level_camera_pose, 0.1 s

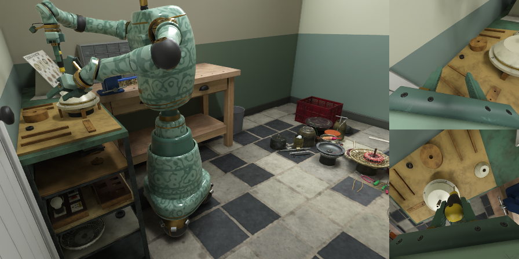R -665 142 1198, -3 100 -1, -30 0 95, 32. L -535 244 883, -87 47 12, 34 41 85, 56. Base. Camera 1237, -2 42 91, 100 5 0
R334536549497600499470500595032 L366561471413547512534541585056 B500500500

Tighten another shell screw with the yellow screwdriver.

R341535555498600499430499572000 L366561471412547512534541585056
